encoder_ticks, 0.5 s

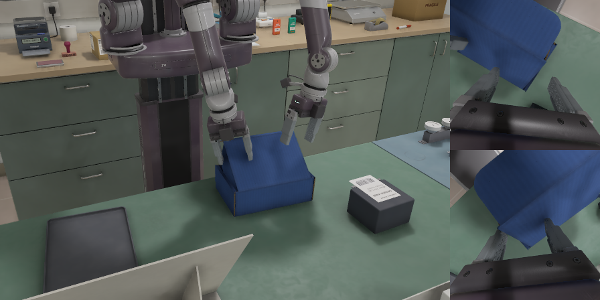R joints -22 38 39 82 43 18 10, 427 11 138, 2 24 -97, 47 85 22, 71. L joints 8 37 32 88 26 29 -19, 446 194 167, -3 -22 -97, -23 95 -21, 92. Torso joints 827. Base. Camera 1343 -424 689, -81 36 -46, 40 92 1
1798,2479,2494,2986,2534,2257,2158,71,2139,2467,2416,3047,2349,2379,1836,92,827,0,0,2048

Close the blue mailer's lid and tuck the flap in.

1798,2482,2493,2984,2532,2257,2159,71,2104,2393,2427,3085,2213,2372,1602,92,827,0,0,2048
